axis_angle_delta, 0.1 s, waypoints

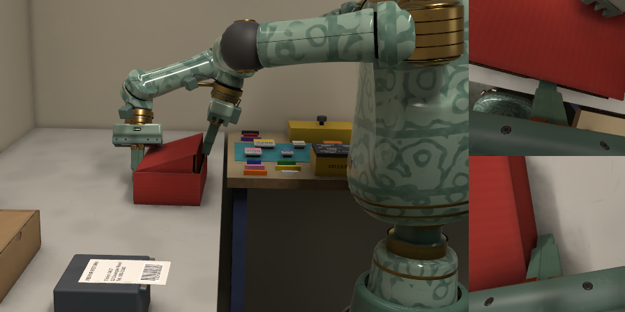R 617 -112 824, -4 41 -91, 100 7 -1, 0. L 460 -120 894, 31 2 -95, 8 -100 1, 0. Base. Camera 335 1368 1260, 4 -97 -25, -100 -5 2

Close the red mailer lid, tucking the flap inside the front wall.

right position: -0.1 0.0 -0.8; rotation: 0.81 -0.28 -0.52 0.9
left position: 0.3 0.1 -0.1; rotation: 0.04 -0.99 0.14 0.4; gripper: 0.0
base: 0.0 0.0 0.0
